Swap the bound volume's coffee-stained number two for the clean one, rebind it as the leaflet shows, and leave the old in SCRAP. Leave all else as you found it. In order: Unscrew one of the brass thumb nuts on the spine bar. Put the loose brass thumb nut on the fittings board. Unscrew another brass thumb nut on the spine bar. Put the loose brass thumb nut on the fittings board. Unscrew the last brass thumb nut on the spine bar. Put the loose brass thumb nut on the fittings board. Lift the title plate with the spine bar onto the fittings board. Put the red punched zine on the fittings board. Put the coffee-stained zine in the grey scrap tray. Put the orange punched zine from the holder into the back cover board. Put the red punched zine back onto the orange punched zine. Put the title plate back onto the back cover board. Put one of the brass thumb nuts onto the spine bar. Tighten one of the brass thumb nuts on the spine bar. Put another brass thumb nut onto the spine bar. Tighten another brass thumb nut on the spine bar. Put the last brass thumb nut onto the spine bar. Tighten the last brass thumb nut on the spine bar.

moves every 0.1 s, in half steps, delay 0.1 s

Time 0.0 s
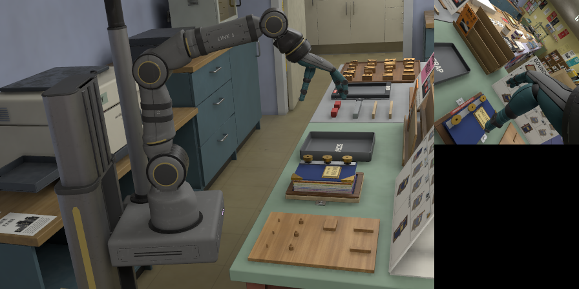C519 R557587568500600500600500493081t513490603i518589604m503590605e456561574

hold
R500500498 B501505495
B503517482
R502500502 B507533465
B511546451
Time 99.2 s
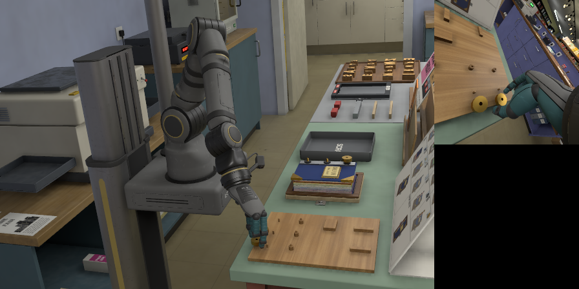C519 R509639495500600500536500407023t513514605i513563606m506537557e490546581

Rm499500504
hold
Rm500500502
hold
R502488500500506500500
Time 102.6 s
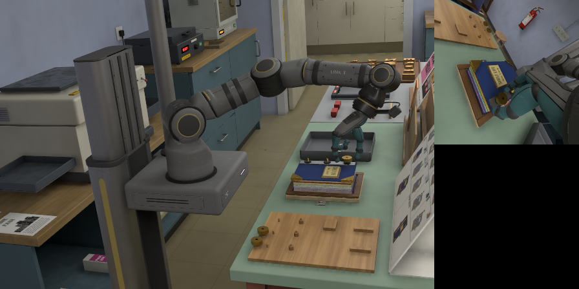C519 R571628566500600500401500485025t513513605i513565605m505536562e529582612

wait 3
Rt500506500i500495500
hold
Ri500494500
R498500498t500505500i500494500
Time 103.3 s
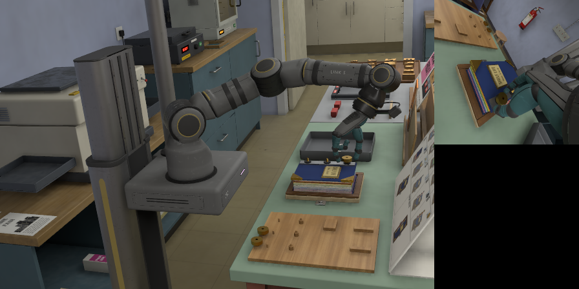C519 R571628566500600500401500485019t513517605i513561606m505536562e529582612

R498500498500498500500t500505500i500494500
Rt500505500i500494500
R500498498500494500500t500506500i500494500
R500498498500492500500t500501499i500498499
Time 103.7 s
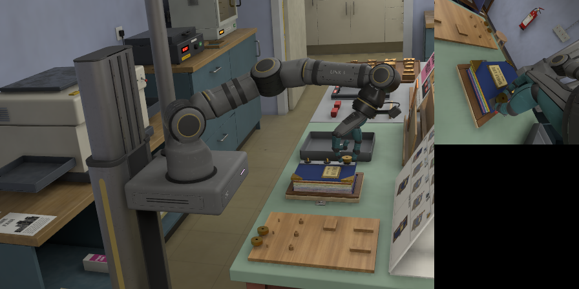C519 R571628566500600500401500485012t513522605i513556606m505536562e529582612

R500500498500486500500t500506498i501494498m500500499
R498500498500478500500t501510497i502489496m500500497
R498500500500458500500t501514496i502485495
R500498498500434500500i502486496m500500497
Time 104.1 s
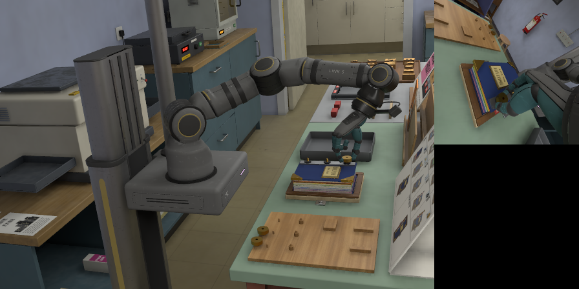C519 R571628566500600500403500477010t513523604i513554605m505537561e528582613

R500498498500404500500m500500497
R500498498500380500500
R500498500500362500500m500500497
R498498500498354500500e404424582
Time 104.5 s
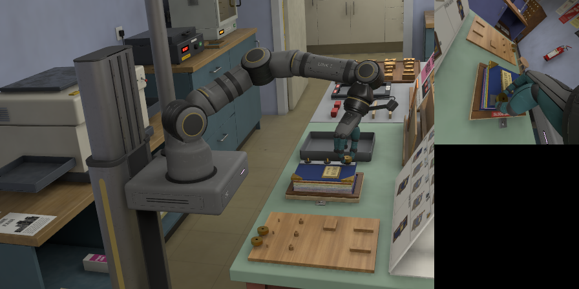C519 R571628566500600501426501433009t514524604i513554605m505537557e523577624

R498498500498352500500
R498498500498352500500m500500498
R498498500498352500500
R498498500498352500500
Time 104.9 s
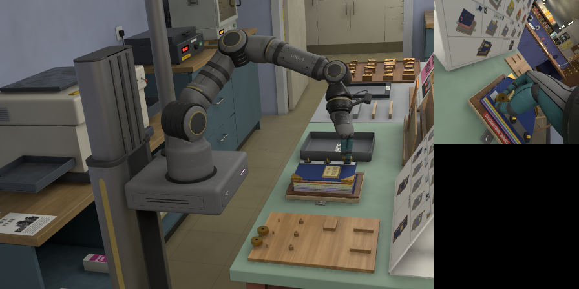C519 R571628566500600501496501400009t514523604i513554605m505537555e508564634

R498500500500352500500t499513496m500501498
R498502500500354500500
R500500500500370498500
R498498500500390498500
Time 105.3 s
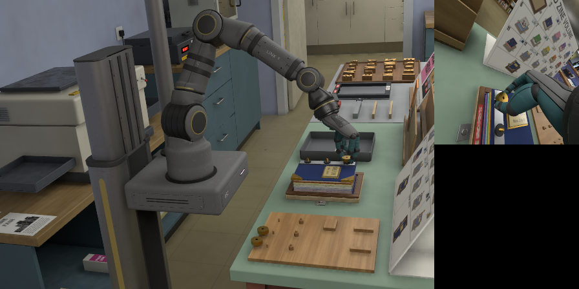C519 R571628566498600500568501427009t514524604i513554605m505538553e493547620

R498494498500406498500
R498494498500412498500
R500494498500410498500t499511497
R500496498502406498500
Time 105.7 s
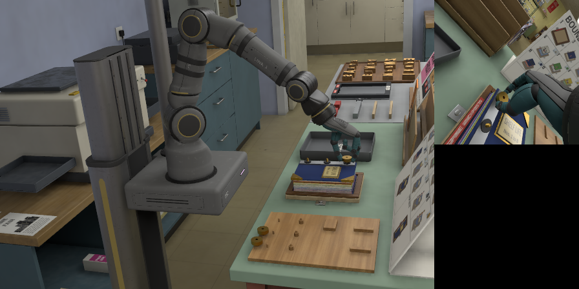C519 R571628566498600499596502471009t514525604i512556606m505538553e485541601

R502496498502396496500
R502496498504382496500
R502496498504368496500
R502496498504358498500
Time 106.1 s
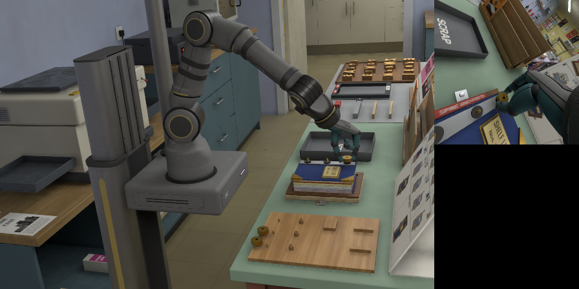C519 R571628566499600499596502527009t513525604i512556606m505538553e489543596

R500496498504354498500t499510497i503484495
R500496498504352500500
R498498498504352500500
R498498496502352502500t500513496i502486495
